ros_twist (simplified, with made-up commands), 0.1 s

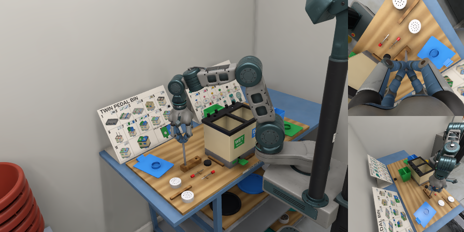R 483 329 193, 0 0 -100, 100 1 0, 5, tips 0 -11 157, 12 0 157, 0 12 157, -11 0 157. Base. Camera -431 1003 926, 72 -50 -48, -61 -79 -10

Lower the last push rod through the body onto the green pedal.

twist: {linear: {x: 0.000, y: 0.002, z: 0.098}, angular: {x: 0.00, y: 0.00, z: 0.00}}
gripper: {position: 0.000}
thumb: {thumb_x: 0.000, thumb_y: 0.000, thumb_z: 0.000}
index: {index_x: 0.000, index_y: 0.000, index_z: 0.000}
middle: {middle_x: 0.000, middle_y: 0.000, middle_z: 0.000}
ring: {ring_x: 0.000, ring_y: 0.000, ring_z: 0.000}
cmd_vel: {linear: {x: 0.000, y: 0.000}, angular: {z: 0.00}}
